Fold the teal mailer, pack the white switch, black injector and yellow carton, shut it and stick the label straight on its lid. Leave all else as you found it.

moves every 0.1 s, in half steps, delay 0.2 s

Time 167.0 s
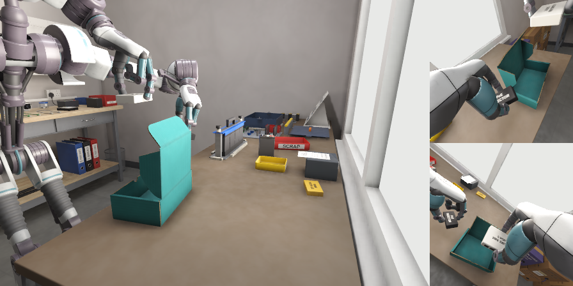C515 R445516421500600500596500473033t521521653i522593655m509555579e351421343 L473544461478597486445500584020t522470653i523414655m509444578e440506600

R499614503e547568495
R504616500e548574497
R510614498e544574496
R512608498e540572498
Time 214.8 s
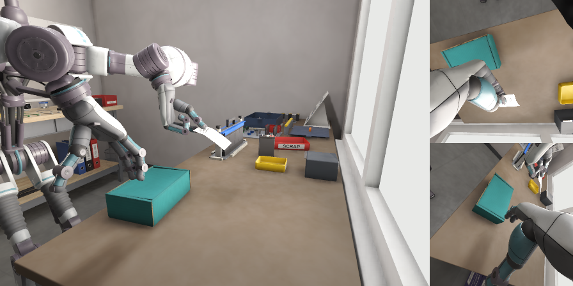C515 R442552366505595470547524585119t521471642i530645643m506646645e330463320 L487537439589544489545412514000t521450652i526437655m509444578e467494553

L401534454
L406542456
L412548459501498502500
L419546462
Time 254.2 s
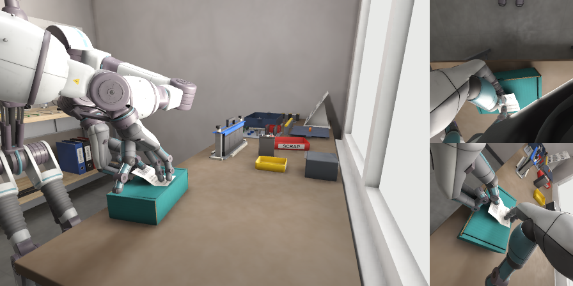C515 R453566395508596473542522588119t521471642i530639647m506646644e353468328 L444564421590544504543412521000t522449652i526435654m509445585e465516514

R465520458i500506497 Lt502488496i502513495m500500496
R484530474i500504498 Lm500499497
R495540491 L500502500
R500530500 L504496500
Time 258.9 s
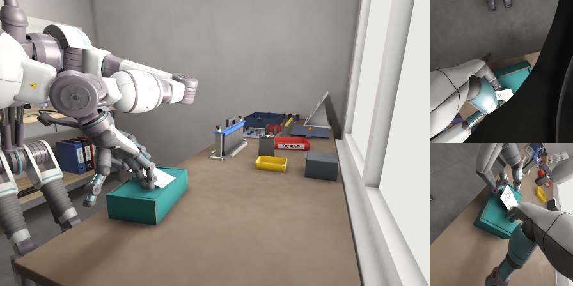C515 R444568384509596474542520589119t521471642i531647643m505645645e340470322 L446560423589544486546412511011t521463653i523416654m509446587e467511524

Ri499493504 Lt500501500i500502501
Ri499492504 Li500504501m500500503
Li500504500
Rm501502499 Li500504500
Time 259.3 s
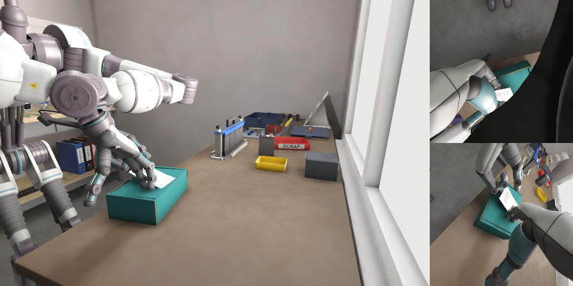C515 R444567384509596474542520589119t521471642i530647643m506646645e340470322 L446560423589544486546412511013t521464653i522414655m509446591e467511524

Li500503500
Ri500492503 Li500503500
Ri500491503m500499500 L501502497
hold
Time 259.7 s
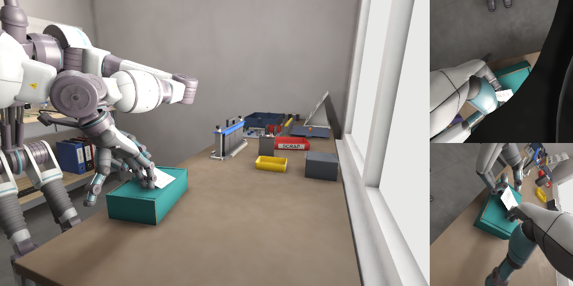C515 R444568384509596474541520589119t521471642i530646643m506647644e340470322 L446560423589544486546412511011t521464653i523418655m509446593e467511524

Ri500491504
hold
hold
Rm499499500 L499508496500494500500
L495514493500486500500
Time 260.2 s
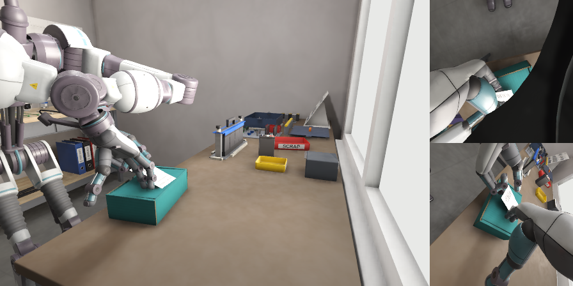C515 R444568384509596474541520589119t522471642i530646643m506647644e340470322 L446560423589544486546412511011t521464653i523420655m509446593e467511523

L494516489500482500500
Ri500491504 L495514491500484500500
L498510494500490500500
Ri500490505 L499506498
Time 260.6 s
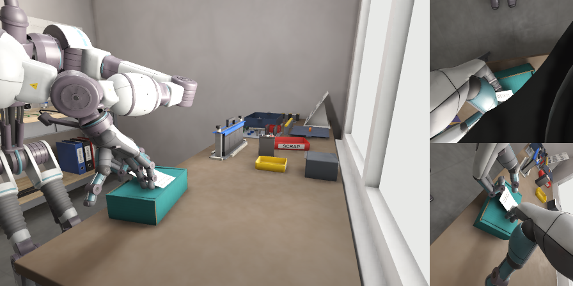C515 R444568384509596474541520589119t522471642i530646643m506646644e340470322 L444562422590544495544412516011t521464653i523420655m509446593e466514518

hold
hold
hold
R514482508e526472513 Li500500499
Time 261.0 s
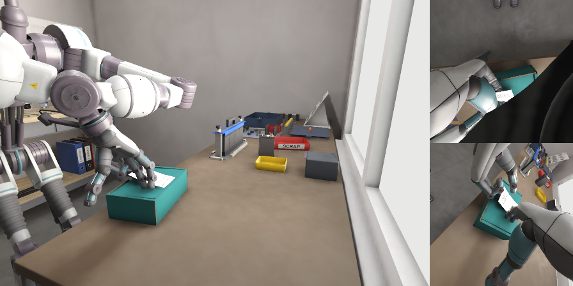C515 R444567385509596474541520589119t521471642i530646644m506646644e340470322 L444563422590544496544412517011t521464653i523420655m509446593e466515518

R528458524e543460522
R545458545493500503500i501498501e561462532
R548482559i500506497 Li500499500
R537510552i500508496
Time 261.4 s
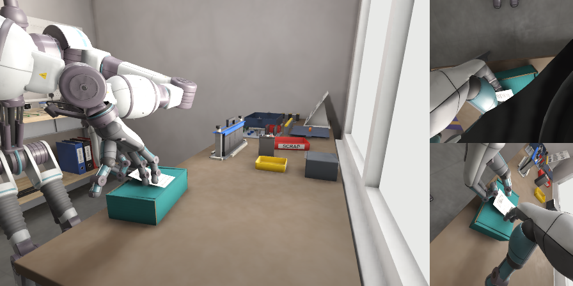C515 R447562387508596472542522588119t521471642i530637648m505646644e343467324 L444563421590544496544412516011t521464653i523420654m509446593e466515517

R521528533
R509536512 Li499499501
R501536504
R500524500 L500500500
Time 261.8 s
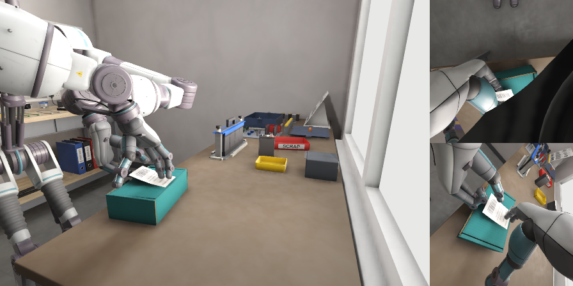C515 R454566396506595470541524588119t521471642i530645644m505646644e355467330 L444563422590544496544412516011t521464653i523419654m509446593e466515518

hold
hold
Ri502501500 Li500501500
R500514500
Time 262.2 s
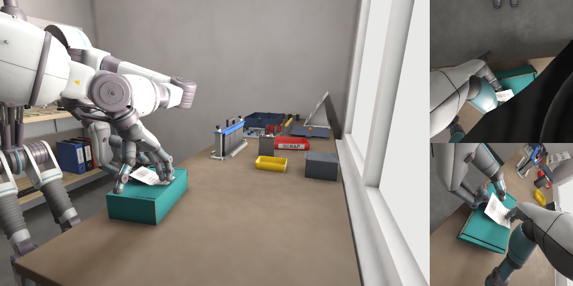C515 R454567396508596473541521589119t521471642i529645644m505646644e354470329 L444563422590544496544412516011t521464653i523419655m509446593e466515518

hold
Ri502502500
Ri503502500
L483498506
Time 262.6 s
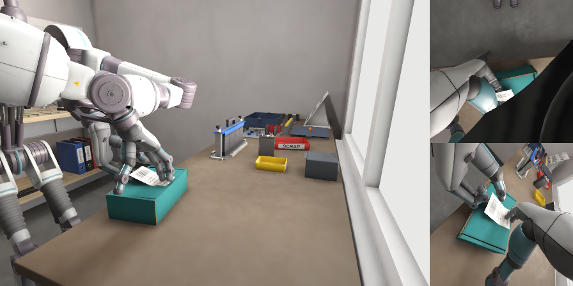C515 R454567396509596474541520589119t521471642i529644644m505646644e354470329 L444563422590544496544412516011t521464653i523419655m509446593e466515518

Ri503502499 L459494516i500501499
L454484530e508478493
Re517484511 L470470546e515448511
Ri498494503 L499462554i500503499e515444539
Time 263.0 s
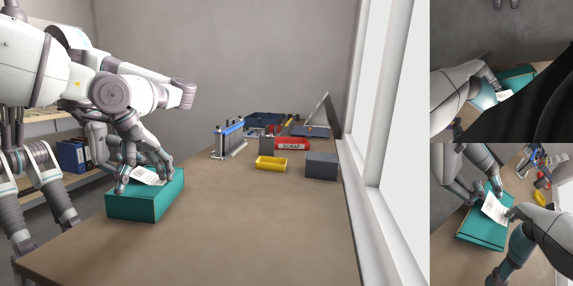C515 R454567397508596474541520589119t521471642i533651641m505646644e354471329 L439562425590544496544412516012t521464653i523418655m509446593e466515517

Ri500492504 L523468555
Ri499491505 L542478555i500501500
Ri499490505 L551480549
Ri499489505 L554482546
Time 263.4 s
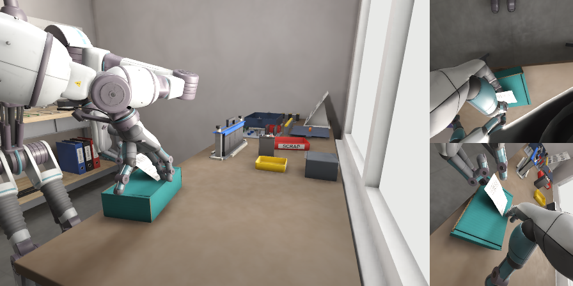C515 R454567397508596474541521589119t522470642i531651641m505646644e355469329 L441555436590544496544412516010t521464653i523421654m509446593e468506528

Ri499488505 L552482547502498499500
L550482547
Ri500487506 L552482547i500499500
Ri500487506 L552482547
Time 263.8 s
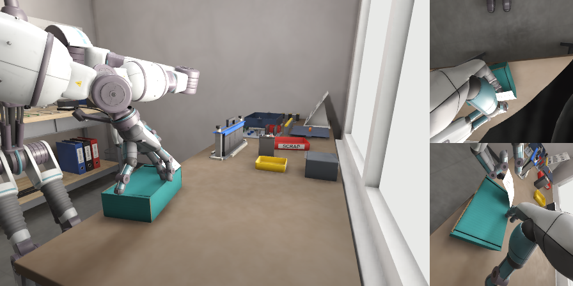C515 R454567397508596474541521589119t522471642i530649642m505646644e355469329 L452551446590544497544412516010t521464653i523421654m509446593e468501544

Ri500486506 L552482547
Ri500486506 L552482547
Ri500486506 L552484547e480470572
Ri500486506 L538488533i499499501
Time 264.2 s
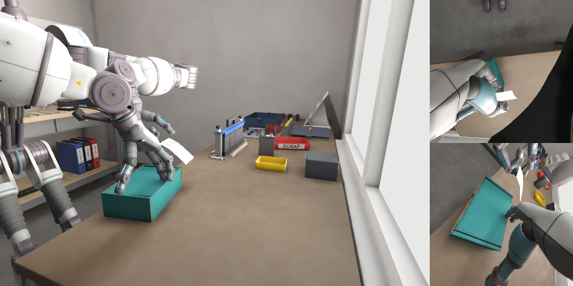C515 R454567397509596474541520589119t521471642i530647642m505646644e355469329 L463547455590544497544412516011t521464653i523420654m509446593e465496560

Ri500486506 L518494514
hold
hold
hold
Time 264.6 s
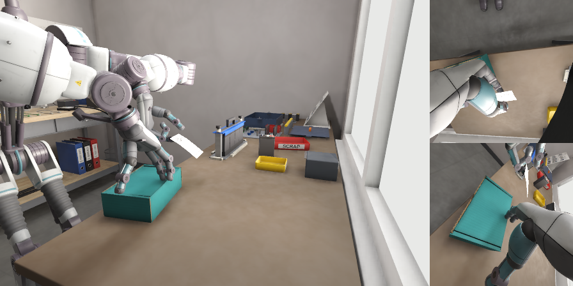C515 R454567397509596474541520589119t521471642i529645644m505646644e355469329 L467545460590544497544411516011t521464653i523419655m509446593e463493567

hold
Li500501499
Ri501488505
hold
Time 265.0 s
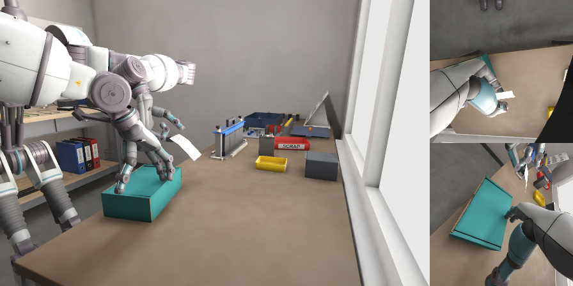C515 R454567397509596474541520589119t521471642i529645644m505646644e354469329 L467545460590544497543411516011t521464653i523419655m509446593e463493567

hold
hold
hold
hold
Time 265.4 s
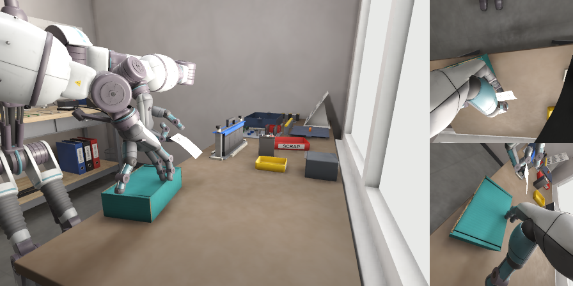C515 R454567397509596474541520589119t521471642i529645644m505646644e354469329 L467545460590544497543411516011t521464653i523420655m509446593e463493567

R488482475491500504500i501489505 L488504475
R479456455491498504500 L475504452
R465452430i501498501e446466476 L468502437
R456470423496496501500i500508496e436482471 L467502440500498500500
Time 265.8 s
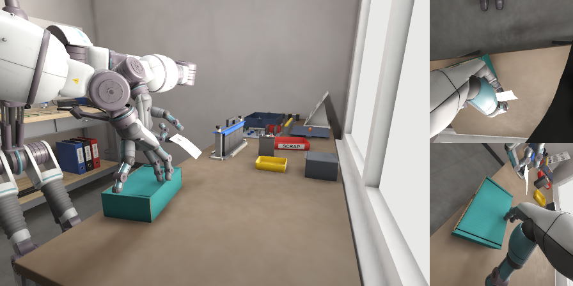C515 R453565395508596473541522589119t521471642i530636648m505646644e353469329 L466546457590544497544412516011t521464653i523420655m509446593e463493565

R466488444i500510496e451494478 L465504443
Ri499508497 L467504442500498500500
L470504443
R503502503i500501499 L472506444
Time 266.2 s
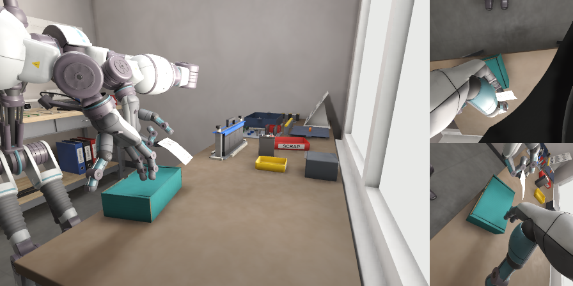C515 R446559382508595471539524589119t521471642i530644645m505646644e341465323 L458546443590544498543411517011t521464653i523420655m509446593e468497545

L470504443
L467502442500498500500i499499501e504506421
L463504441
L466508444
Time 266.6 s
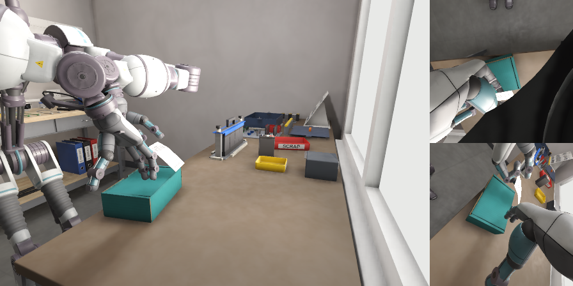C515 R446559383508595470539524589119t521471642i530645644m505646644e342465324 L452547432590544499543412517011t521464653i523419655m509446593e470500528

L466522461
L469534480
L471542496i500501499
L475540503
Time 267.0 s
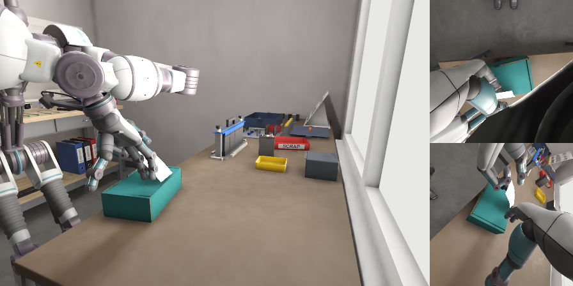C515 R446559382508595471539524589119t521471642i530645644m505646644e342465324 L444551424590544500544412517011t521464653i523419656m509446593e469503516

L478538504
L484534502
L488532502
L491530504
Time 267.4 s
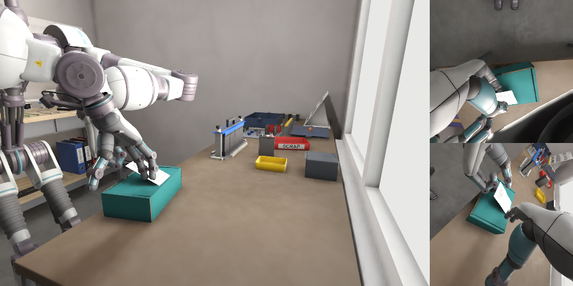C515 R446559383508595471539524589119t521471642i530645644m505646644e342465324 L440559424590544499543412517011t521464653i523420655m509446593e467508514

L493520503
hold
hold
hold
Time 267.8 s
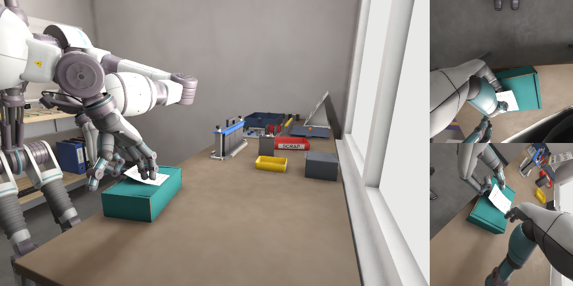C515 R446559383508595471539524589119t521471642i530645644m505646644e342465324 L439563424590544499543412517011t521464653i523420655m509446593e467511514

hold
hold
hold
L499498503
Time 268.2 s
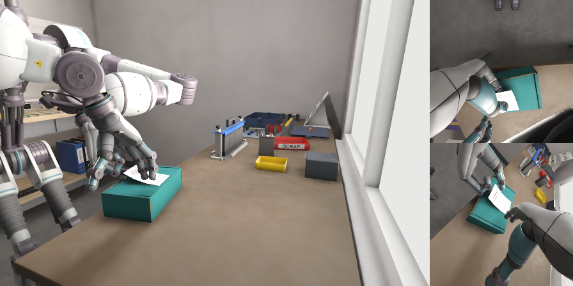C515 R446559383508595471539524589119t521471642i530645644m505646644e342465324 L439563424590544499543412517011t521464653i523420655m509446593e467511514

Li500499500
hold
hold
R509504535
R515508569
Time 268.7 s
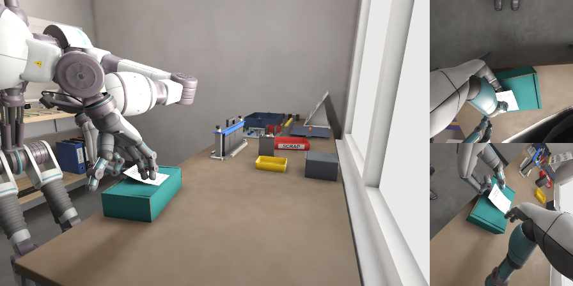C515 R446559383508595471539524589119t521471642i530645644m505646644e342465324 L438562425590544499543412517011t521464653i523419655m509446593e467511515

R518512581e552496525
R517516566e545494524
R512524543 L500500500
R504530522 Li499501501
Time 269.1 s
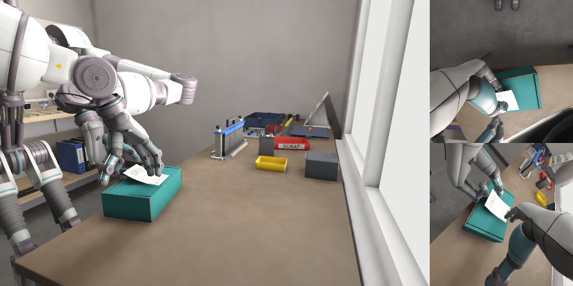C515 R449561395508595470539525589119t521471642i530645644m505646644e351464328 L439563425590544499544412517011t521464653i523419655m509446593e467511515

R500534506
R500532500 Li500501500
R499522498
R499520498
